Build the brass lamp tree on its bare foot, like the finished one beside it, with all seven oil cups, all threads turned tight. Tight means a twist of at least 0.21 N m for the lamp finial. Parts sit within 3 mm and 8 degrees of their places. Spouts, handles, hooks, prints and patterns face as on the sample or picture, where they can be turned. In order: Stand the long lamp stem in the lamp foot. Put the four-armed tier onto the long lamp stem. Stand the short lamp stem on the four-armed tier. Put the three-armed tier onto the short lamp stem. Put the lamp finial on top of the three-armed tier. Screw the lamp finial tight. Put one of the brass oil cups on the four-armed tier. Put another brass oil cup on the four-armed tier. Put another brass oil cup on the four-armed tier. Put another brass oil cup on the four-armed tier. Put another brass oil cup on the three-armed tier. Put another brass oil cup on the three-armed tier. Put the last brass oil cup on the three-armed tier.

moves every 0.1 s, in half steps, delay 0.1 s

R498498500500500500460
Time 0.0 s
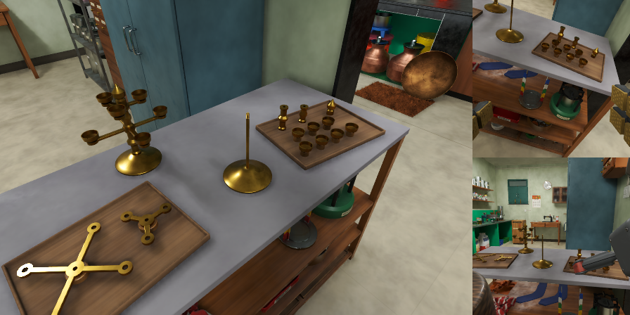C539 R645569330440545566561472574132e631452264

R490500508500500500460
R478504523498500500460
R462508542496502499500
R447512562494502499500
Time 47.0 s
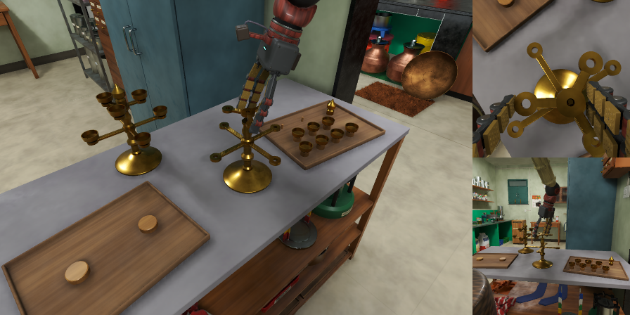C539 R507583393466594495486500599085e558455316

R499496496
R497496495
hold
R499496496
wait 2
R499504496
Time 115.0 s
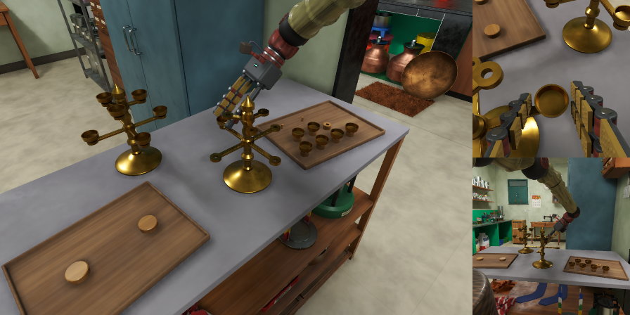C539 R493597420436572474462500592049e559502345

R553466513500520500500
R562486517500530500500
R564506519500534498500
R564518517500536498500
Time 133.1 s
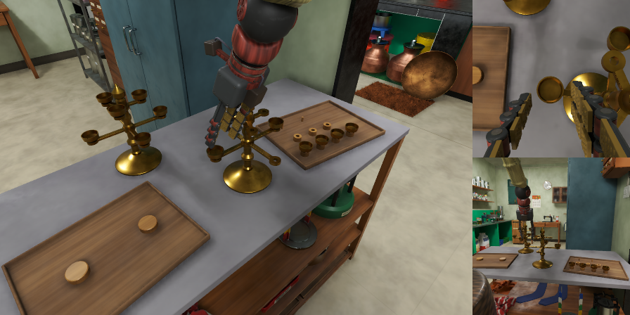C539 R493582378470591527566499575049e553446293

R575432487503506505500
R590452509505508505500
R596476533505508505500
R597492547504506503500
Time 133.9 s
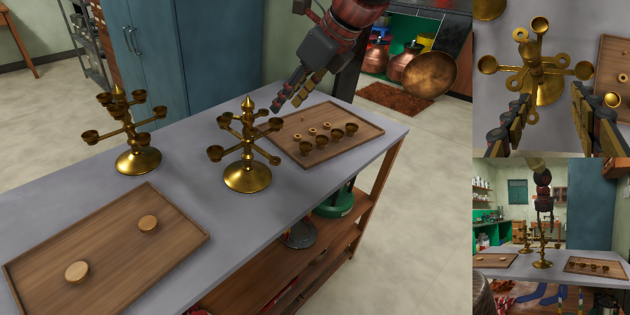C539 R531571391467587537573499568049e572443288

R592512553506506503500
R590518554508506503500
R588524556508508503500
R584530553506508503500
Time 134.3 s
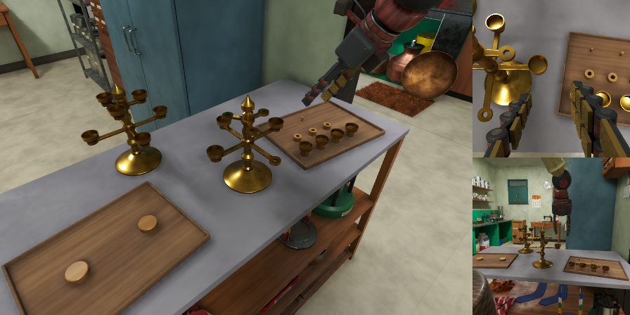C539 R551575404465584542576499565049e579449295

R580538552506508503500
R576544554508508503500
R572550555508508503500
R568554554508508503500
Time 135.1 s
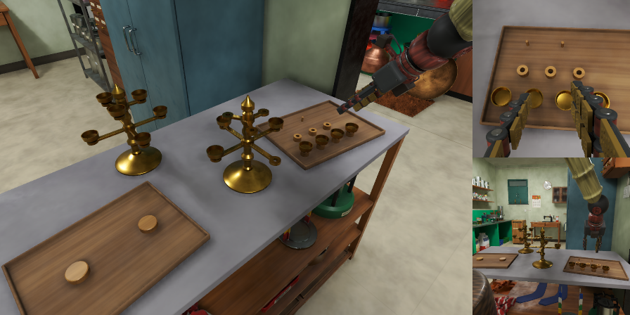C539 R582599429465579551582500557049e593472318

R560558551508508503500
R555552548508506503500
R541540535506506503500
R526524523
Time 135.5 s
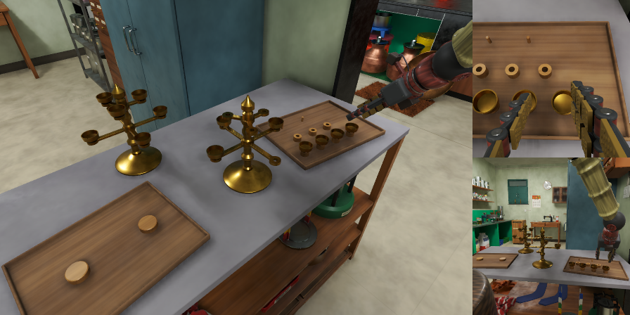C539 R594611439465575555585501553049e600486326

R512508510
hold
hold
hold
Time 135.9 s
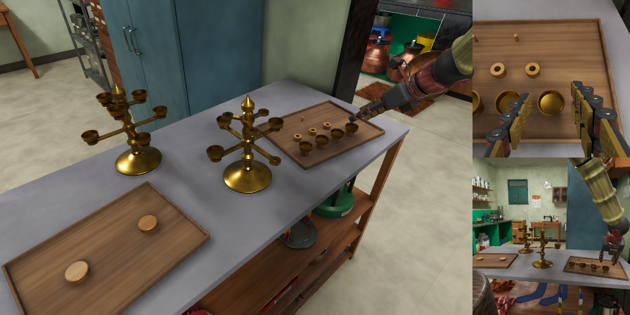C539 R595613441465575556585500553049e601488327

hold
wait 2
R499496496
hold
hold
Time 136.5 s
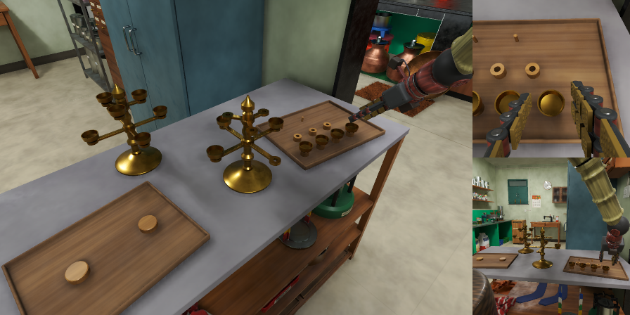C539 R595613440465575556585500553049e601488327

hold
R498506500
R496520501
R493534505
R493540507
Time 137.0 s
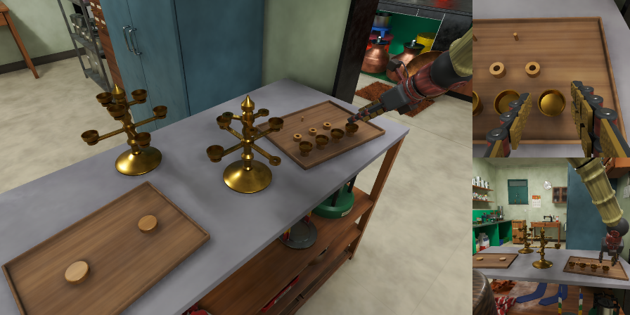C539 R595616441465575556585500553049e601492329

R493534507
R495524503502500500460
R498510500502500500460
R499504496500500500460
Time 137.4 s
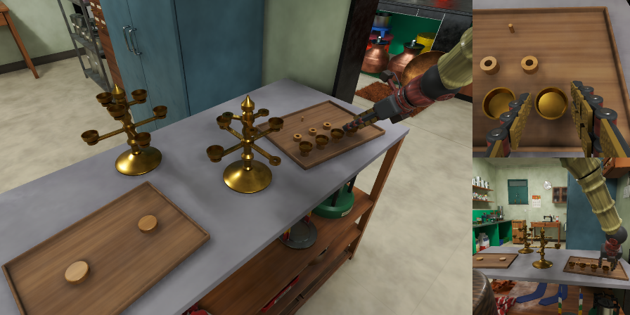C539 R594624443465575556585500553049e601497331

hold
R500494498500500500460
R500494498500500500490
R500496498500500500490
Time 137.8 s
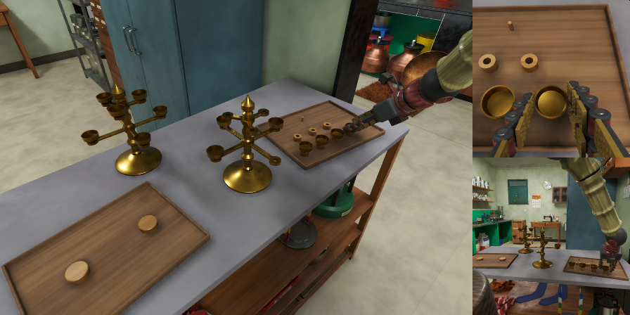C539 R594624443465575556585500553040e601497332

R499496496500500500490
hold
hold
hold
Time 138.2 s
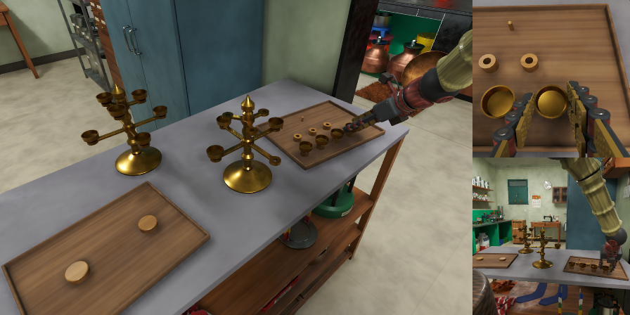C539 R594624443465575556585500553040e601497332

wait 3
R500478498
R497458495
R483442481500498500500
R464442463500494500500
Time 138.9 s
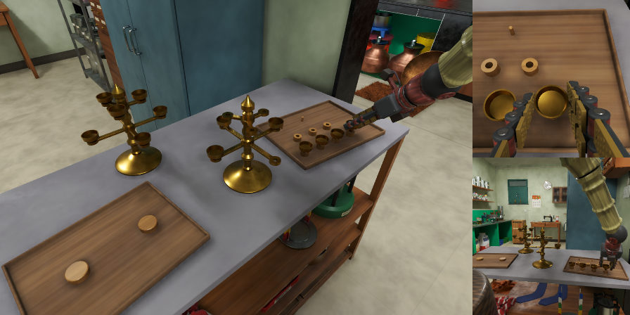C539 R593619443465575556585500553040e600491329

R444448446500490500500
R430460433500486500500
R423468428500484500500
R421470428500484502500
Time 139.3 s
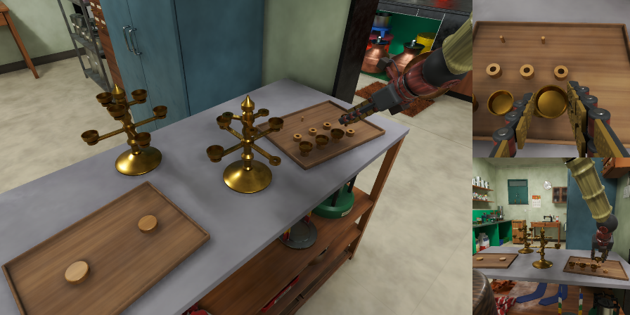C539 R581609431461575554581499559040e594481320

R423470428500484502500
R423468428500484502500
R422468426498484500500
R422468426498484500500
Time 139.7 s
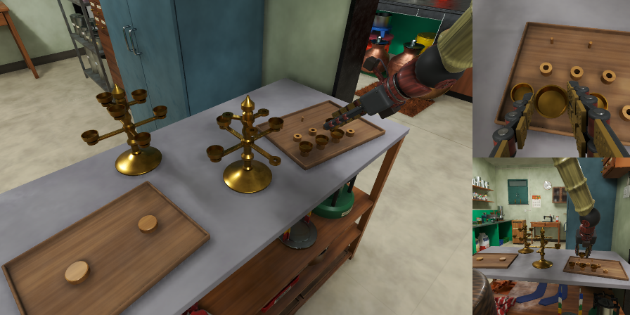C539 R566604418456575550575499566040e589474313

R421468428500484502500
R423468428500484502500
R424470426498484502500
R422468426498484500500
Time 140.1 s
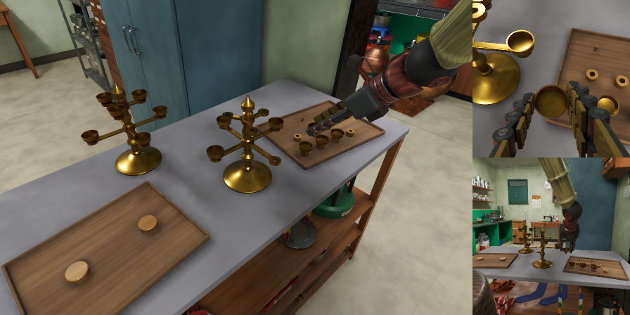C539 R548597400451575544566499575040e581465300

R421468428500484500500
R421468428500484502500
R425472428500484502500e479482460
R434482436500486502500e481488468
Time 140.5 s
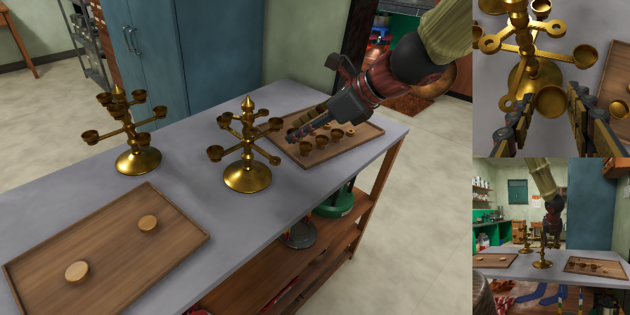C539 R531591385446575539558499581040e575459289

R455504456498488502500
R477520480498490502500
R495520495
hold
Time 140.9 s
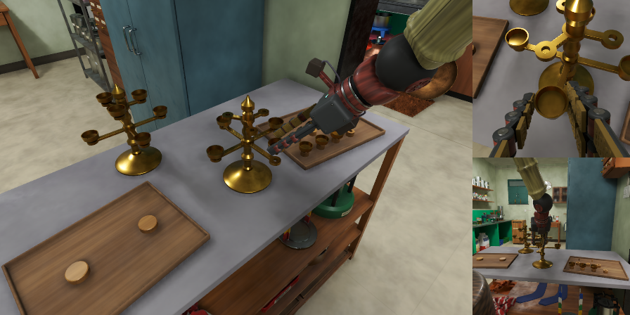C539 R523593377443575534551501586040e574460289

hold
hold
hold
R498498498
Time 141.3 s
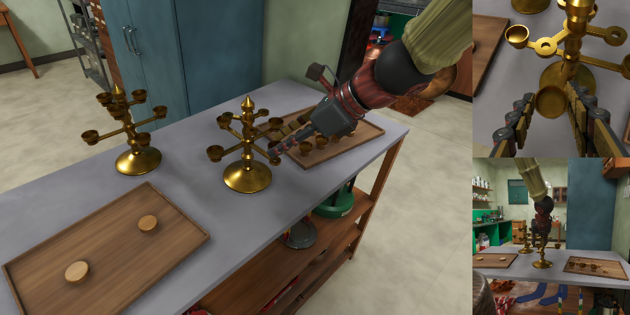C539 R523593378443575534551501586040e574460289

R498502498500500498500
R498510498
R498514498500500498500
R500514498
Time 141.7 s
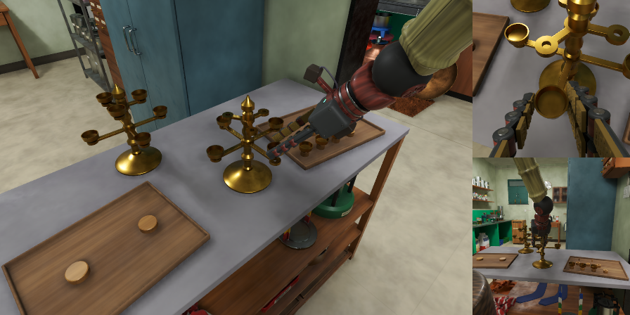C539 R523595378444576534551500586040e573461290

R500512498
R501514496
R500510498
hold
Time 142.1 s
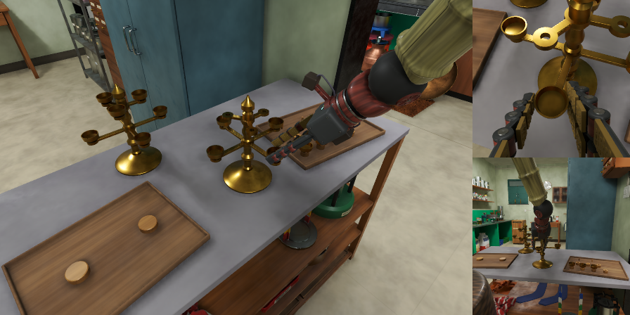C539 R523598378444576534551500586040e573463291

R501498496
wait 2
R501498496500500500510
R501498496500500498509
hold
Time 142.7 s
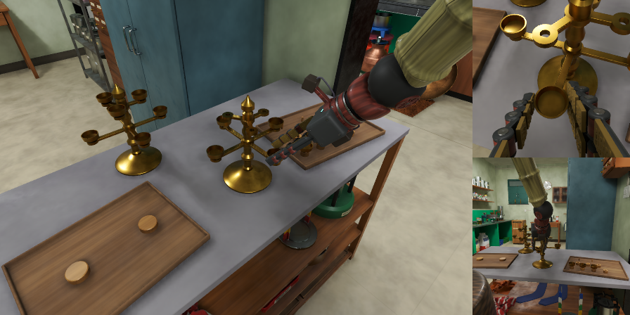C539 R523599378444576534552500586040e573463291

hold
hold
hold
hold
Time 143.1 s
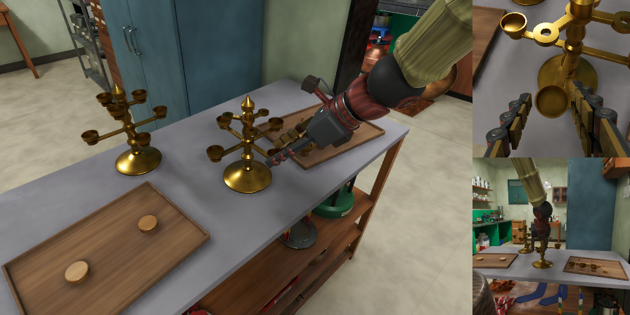C539 R523599378445576534552499586049e573463291

hold
R505480495
R513464496
R534460512500504502500
R557472534500508502500
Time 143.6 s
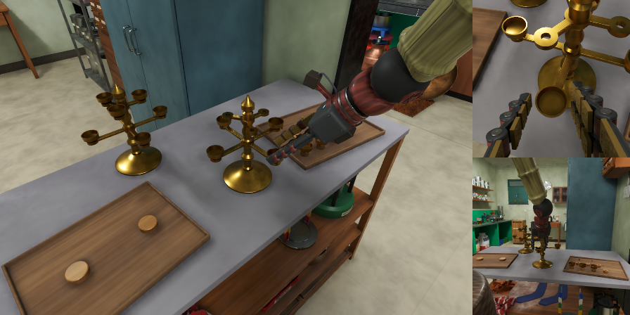C539 R525594378445576534552499586049e575460289

R570498555500512502500
R573520569502514500500
R575530574502516500500
R575528574502516500500
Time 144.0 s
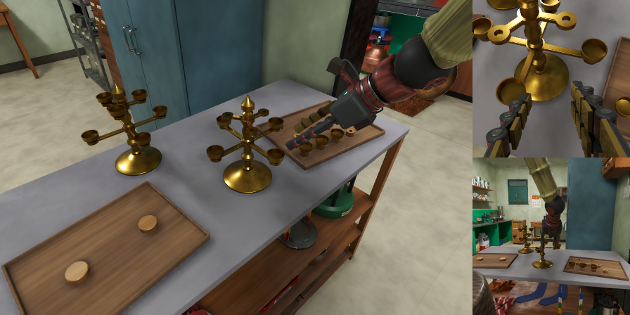C539 R539595390447575539559500581049e580464298

R575526570502518500500
R575526570502518500500
R573526571502516500500
R573526571502516500500
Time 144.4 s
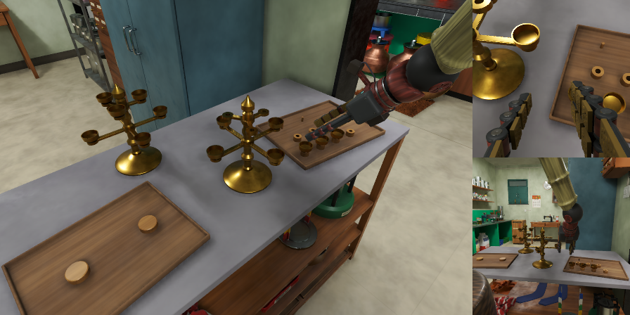C539 R556602406451575545568501573049e586471309

R573526571504518501500
R573526571504518501500
R572526567502516498500
R566522564502514498500
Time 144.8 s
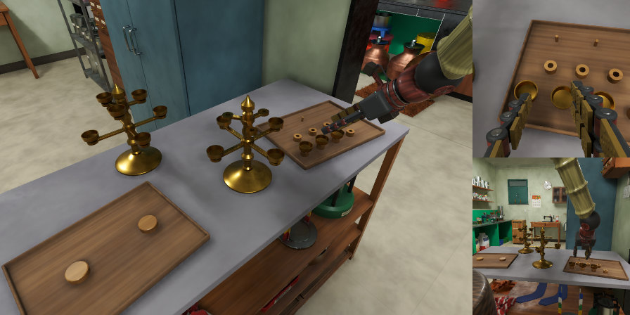C539 R571609422456574551576501565049e593480319

R550518549502512500500
R535510532502510500500
R518500515
hold
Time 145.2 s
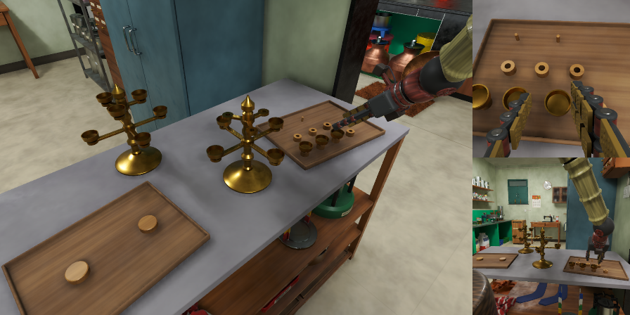C539 R581613432459573555581501559049e596485324

hold
hold
R498508500
R495522503
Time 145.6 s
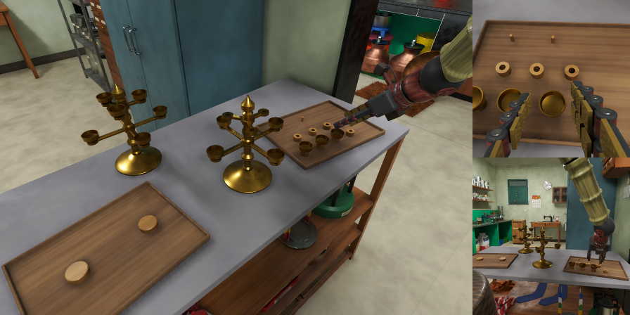C539 R581613432460573555581500558049e596485323

R493534505
R493538507
R493534505
R495524503502500500460
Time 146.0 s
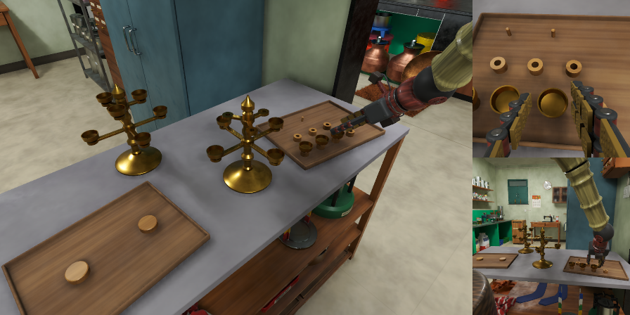C539 R580621434460573555581501559049e596493327

R498510500502502500460
R501504496500500500460
hold
R500496498500500500460
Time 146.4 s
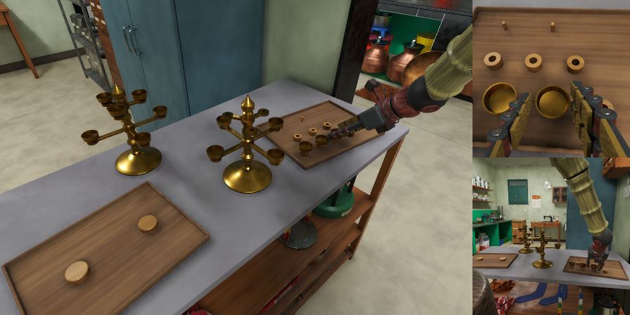C539 R579624435460573555581500558046e596494328

R498496498500500500460
hold
hold
hold
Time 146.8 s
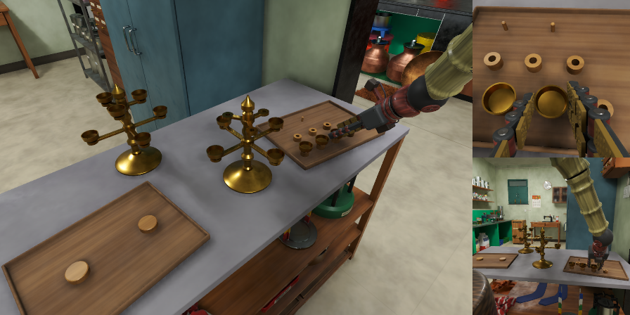C539 R579624435460573555581500559039e596494328

R501478496
R496458497
R478438496500496500500
R455432492500492500500
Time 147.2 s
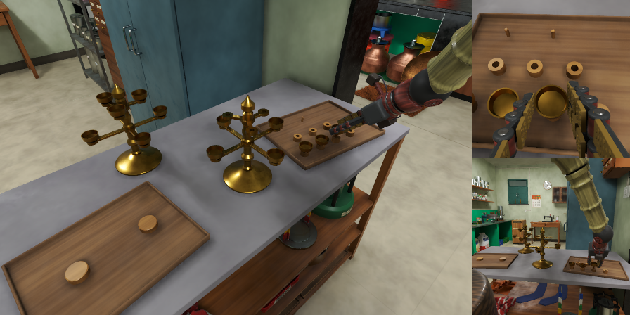C539 R578617435459573555580500559039e594489326

R428436492500486500500
R408446490500482500500
R400450491500480500500
R401450487500480500500
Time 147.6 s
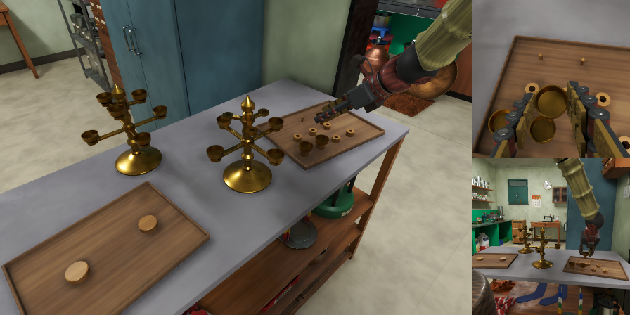C539 R562607433455573551574500567039e589482324

R403448483500480500500
R404448477500480502500
R405446473500478502500
R406450468500478502500
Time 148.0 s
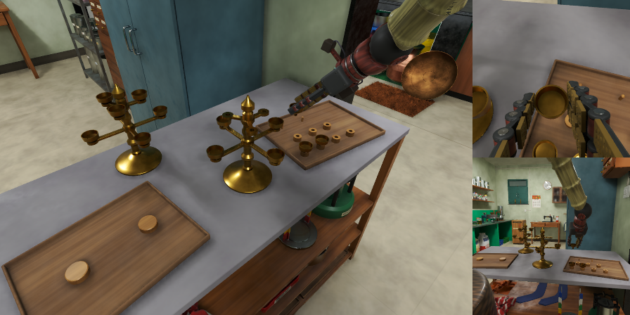C539 R539595429447573542562500578039e579474321

R409450462500480502500
R412448454500480500500
R415446449500480500500
R416448445500480502500
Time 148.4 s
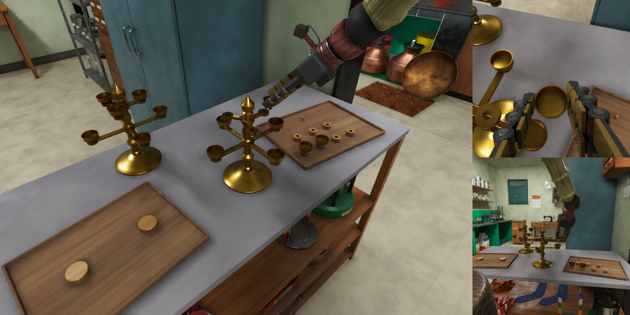C539 R522586422442574535551500586039e573469318

R418450443500480502500
R421452440500478500500
R423456440500478500500
R430462445500480502500
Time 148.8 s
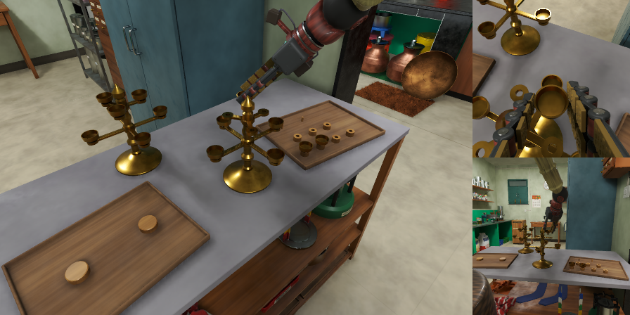C539 R502575408437574525536500593039e566461309

R452490461500484502500
R477516480500488502500
R493520493
R500504500500498500500
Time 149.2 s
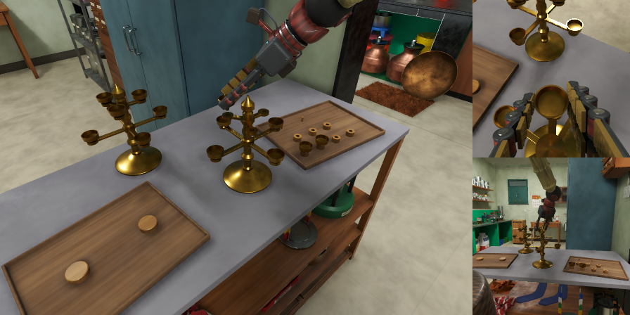C539 R495577403434573519528500596039e564462309

hold
hold
R501496496
hold
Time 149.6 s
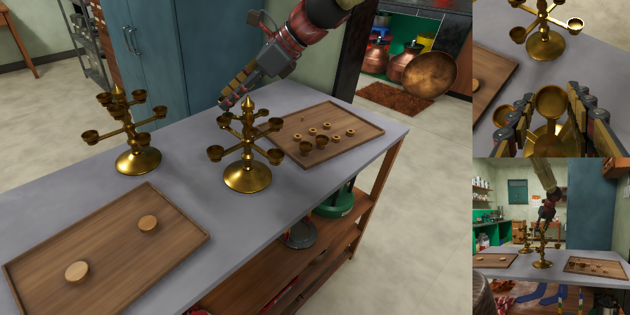C539 R496576403435573519528500596039e563461309

R500502498
R500510498
R502514498
R502514498
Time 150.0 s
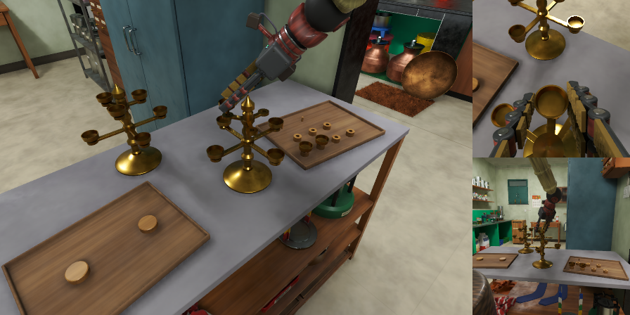C539 R496579403435573519528500596039e563463311

R501512496
R501512496
R501508496
hold
